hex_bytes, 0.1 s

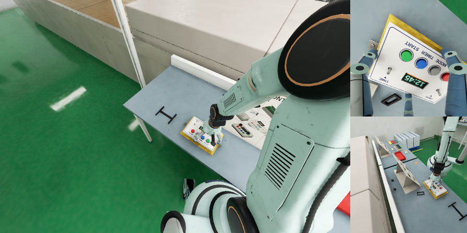R 189 649 262, 0 100 1, -80 -1 60, 142, tips 0 -76 148, 70 40 146, -70 40 146. Base. Camera 1537, 0 86 52, 100 0 0

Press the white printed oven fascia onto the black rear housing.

8008008008008008001E7800800800800800800800800800800800800
